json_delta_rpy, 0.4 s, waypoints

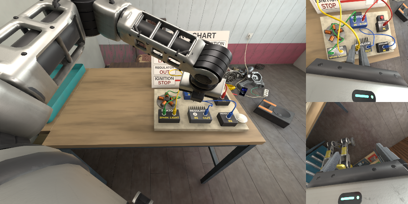R 280 -350 324, 0 0 -100, 0 -100 0, 110. L 472 62 174, 54 7 -84, 12 -99 -1, 12. Base. Head 29 46. Camera 111 39 473, 61 33 -72, 48 -88 0

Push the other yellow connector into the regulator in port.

{"right": {"position": {"x": -0.1, "y": 0.2, "z": 0.0}, "rotation": {"roll": 0.1, "pitch": 0.0, "yaw": 0.0}}, "left": {"position": {"x": 11.3, "y": -24.1, "z": -68.4}, "rotation": {"roll": 0.9, "pitch": -9.1, "yaw": 6.9}, "grip": 0.00}, "base": {"forward": -0.2, "left": 0.0, "turn_left": 0.0}, "head": {"pan": -0.2, "tilt": 0.0}}
